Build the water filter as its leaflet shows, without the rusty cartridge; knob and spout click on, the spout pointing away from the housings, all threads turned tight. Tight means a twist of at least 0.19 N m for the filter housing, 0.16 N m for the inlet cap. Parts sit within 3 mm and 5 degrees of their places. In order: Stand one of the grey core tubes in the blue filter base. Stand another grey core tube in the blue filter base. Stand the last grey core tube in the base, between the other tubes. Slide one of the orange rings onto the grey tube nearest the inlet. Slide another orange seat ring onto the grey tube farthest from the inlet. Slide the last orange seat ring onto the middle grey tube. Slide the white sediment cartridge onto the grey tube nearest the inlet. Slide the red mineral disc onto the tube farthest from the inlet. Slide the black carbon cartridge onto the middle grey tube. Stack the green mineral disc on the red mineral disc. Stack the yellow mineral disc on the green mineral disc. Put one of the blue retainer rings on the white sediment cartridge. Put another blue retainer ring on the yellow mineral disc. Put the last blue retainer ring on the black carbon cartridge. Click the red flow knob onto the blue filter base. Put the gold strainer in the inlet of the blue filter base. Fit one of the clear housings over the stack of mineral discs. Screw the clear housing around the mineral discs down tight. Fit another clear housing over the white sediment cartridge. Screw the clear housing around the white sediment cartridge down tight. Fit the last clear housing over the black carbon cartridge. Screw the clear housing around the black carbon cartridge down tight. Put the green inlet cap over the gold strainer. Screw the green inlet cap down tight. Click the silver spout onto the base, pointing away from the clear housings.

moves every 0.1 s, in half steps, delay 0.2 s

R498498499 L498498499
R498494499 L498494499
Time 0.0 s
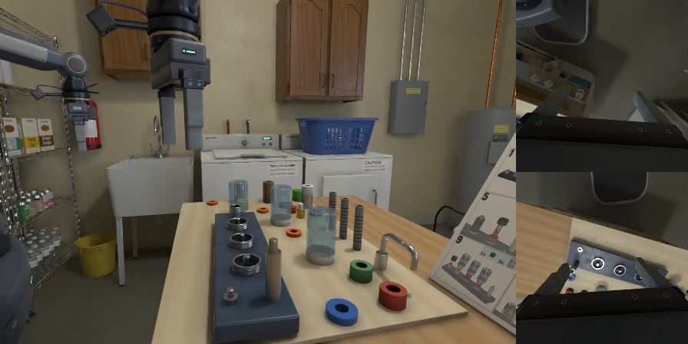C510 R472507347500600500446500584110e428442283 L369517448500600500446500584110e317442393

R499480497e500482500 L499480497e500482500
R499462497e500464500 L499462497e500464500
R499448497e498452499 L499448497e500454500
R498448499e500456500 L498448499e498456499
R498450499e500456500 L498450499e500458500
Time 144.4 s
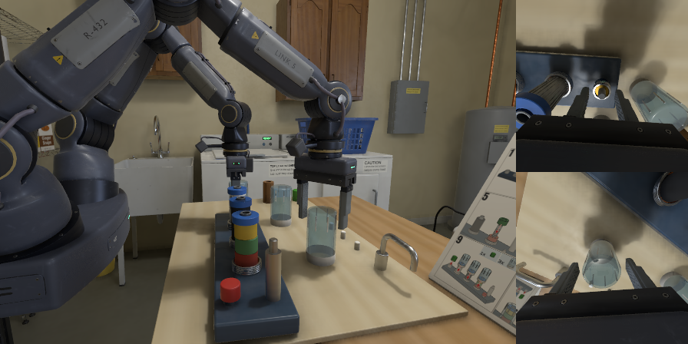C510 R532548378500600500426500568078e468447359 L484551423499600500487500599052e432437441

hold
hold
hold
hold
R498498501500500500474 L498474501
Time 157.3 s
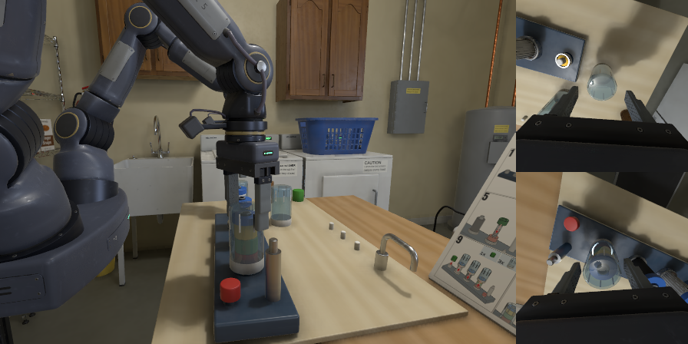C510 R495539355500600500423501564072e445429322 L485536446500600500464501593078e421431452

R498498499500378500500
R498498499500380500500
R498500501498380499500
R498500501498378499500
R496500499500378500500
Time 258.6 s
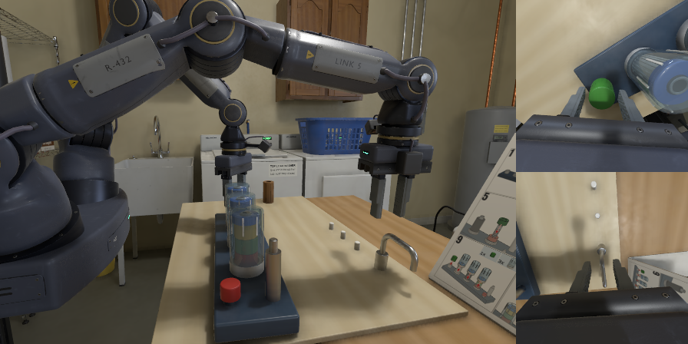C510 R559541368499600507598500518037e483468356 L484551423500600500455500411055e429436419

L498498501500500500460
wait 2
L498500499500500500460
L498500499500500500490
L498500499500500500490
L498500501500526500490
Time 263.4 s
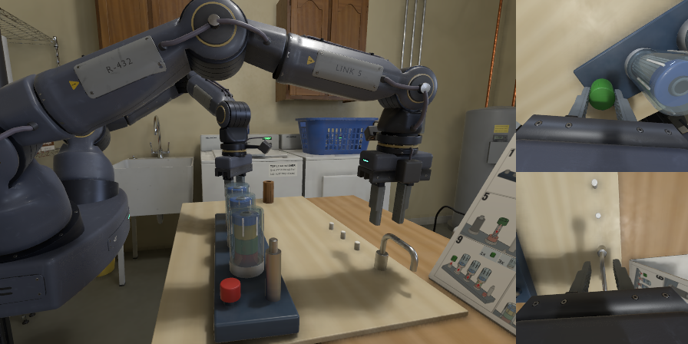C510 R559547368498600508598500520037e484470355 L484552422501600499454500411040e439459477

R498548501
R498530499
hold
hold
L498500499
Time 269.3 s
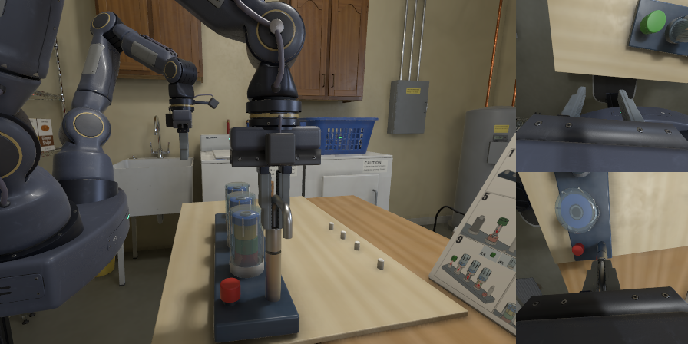C510 R505533335501600497599500515009e443426338 L447523441500600500522500402054e385428474

R498522501
R498524501
R498528501
R498530501
R498532501
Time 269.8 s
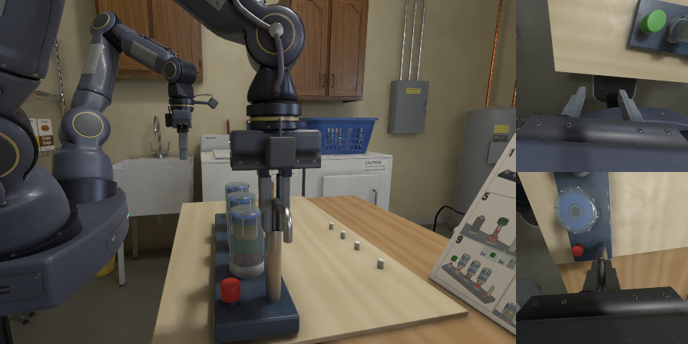C510 R505534335501600498599500515009e444427338 L447523441500600499522499402054e386428474

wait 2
R498516501
R498504501
R498498501
R498494501
hold
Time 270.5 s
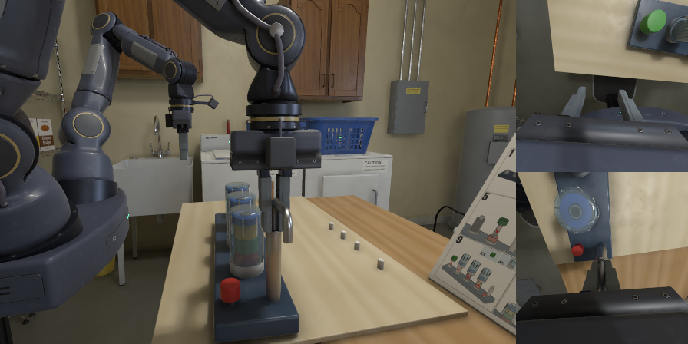C510 R505534335501600498599500515009e443427338 L447523441500600500522500402054e385429474

hold
hold
R498494501498500499527
hold
hold
R498494501
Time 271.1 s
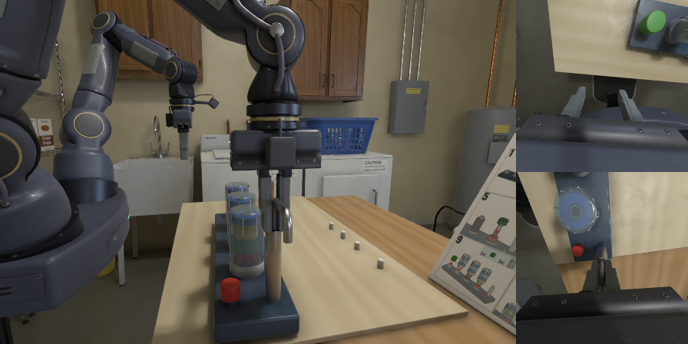C510 R505534335501600498599500515016e443426338 L447523441500600500522500402054e385428474

hold
hold
R498496499
R498470499
R498438499
R492402498
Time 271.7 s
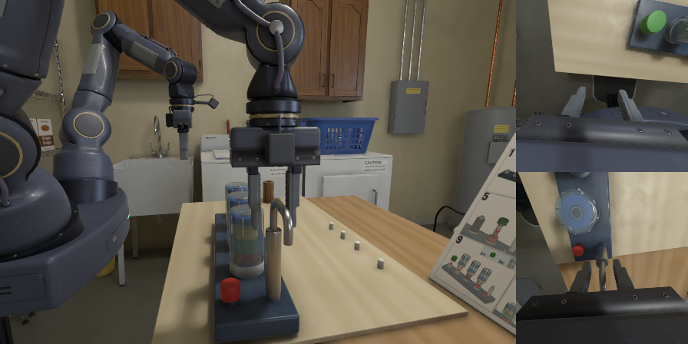C510 R505533336501600497599500515036e441426337 L447523441500600500522500402054e385428474

R483384495
R456386485502500501500
R428404475
R405450469503500503500
R399492467
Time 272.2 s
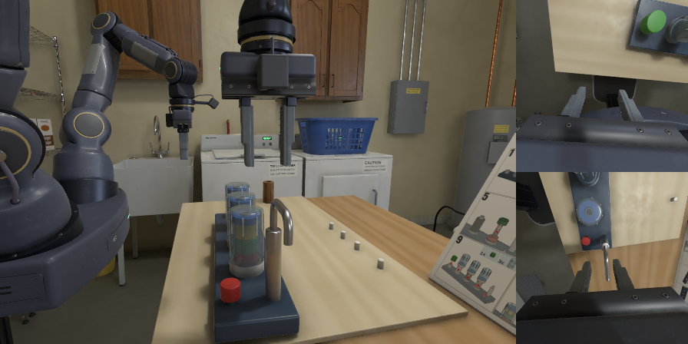C510 R499507334501600498599499516036e423422321 L447523441500600499522499402054e385428474

R424528476501500502500
R456542487
R480532496
R492512500500500500500
hold
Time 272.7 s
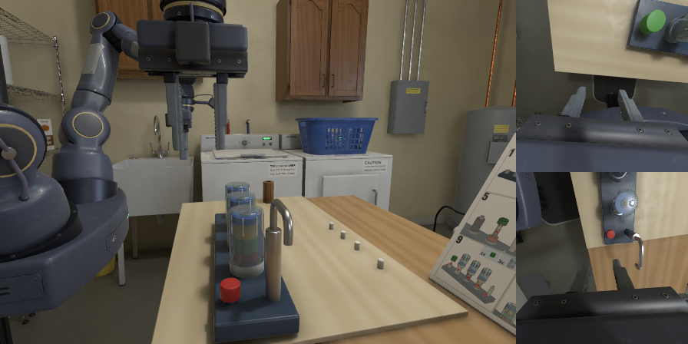C510 R482509328500600500599500516036e411427303 L447523441500600500522500402054e386428474

hold
hold
hold
hold
hold
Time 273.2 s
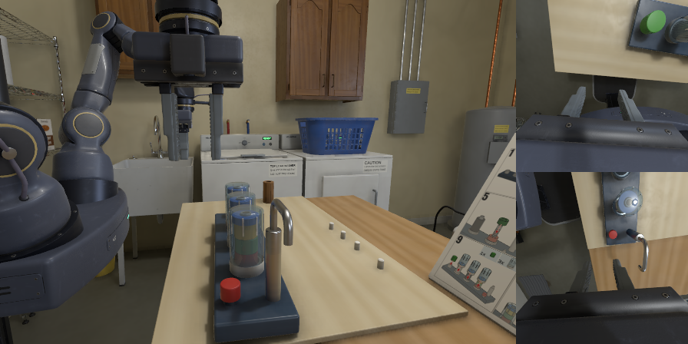C510 R481509328500600500599500515036e411427302 L447523441500600500522500402054e386428474

hold
hold
hold
hold
hold
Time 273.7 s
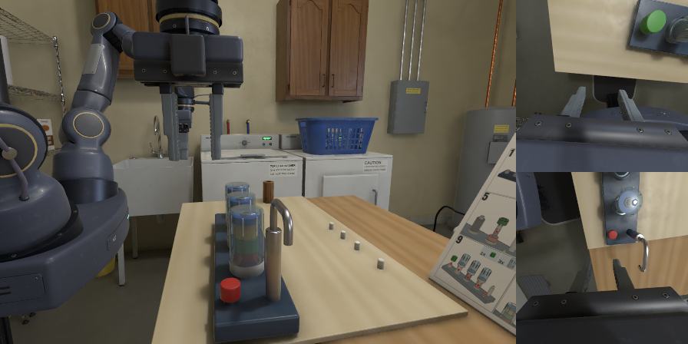C510 R481509328500600500599500515036e411427302 L447523441500600500522500402054e386428474

done
